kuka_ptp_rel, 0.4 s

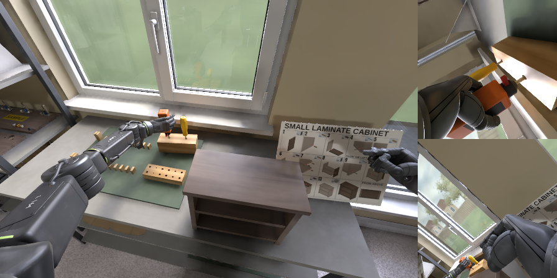R joints 61 94 -78 118 34 24 137, 472 -271 1119, 17 99 0, 99 -17 0, 0, tips 18 37 68, 15 37 103, 5 36 63, -8 33 56, -19 32 50. L joints 59 36 -65 33 -15 33 -3, 755 350 904, 95 15 -28, -16 99 1, 34, tips 13 -14 104, 18 -61 105, 3 -59 104, -11 -57 102, -23 -75 92. Torso joints 730. Base. Head 12 42. Camera 135 16 1406, 73 15 -67, 21 -98 0

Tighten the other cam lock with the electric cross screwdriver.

L: PTP_REL {A1 0.14, A2 1.16, A3 -0.50, A4 2.27, A5 -0.21, A6 -1.15, A7 1.05}
L: GRIP(17.8)
L: SET_thumb({thumb_x 1.2, thumb_y -14.0, thumb_z -7.8})
L: SET_index({index_x -0.7, index_y 7.8, index_z -2.4})
L: SET_middle({middle_x 0.7, middle_y 4.2, middle_z -0.5})
L: SET_ring({ring_x 0.8, ring_y 1.2, ring_z -0.3})
L: SET_little({little_x -0.3, little_y -1.2, little_z -0.3})
